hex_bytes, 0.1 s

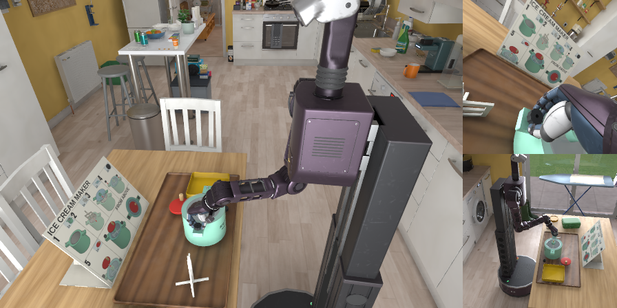R -135 801 738, 0 100 0, -91 0 41, 19, tips 13 22 104, 20 56 106, 5 52 105, -8 34 54, -18 33 49. Base. Camera 956, -1 56 83, 100 2 0

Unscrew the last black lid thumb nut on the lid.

8008008008017FF562F1B8008008008017F3800800800800800800800800800800800800800
